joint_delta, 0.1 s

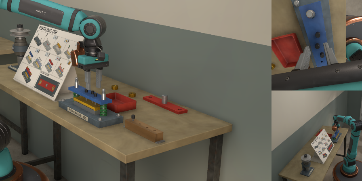R joints 57 -14 120 1 74 -139, 307 -366 121, 2 1 -100, -99 14 -1, 35. Base. Camera -795 -1626 590, 70 66 -28, 69 -72 3

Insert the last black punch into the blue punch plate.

R523530440498532478502 B500500500
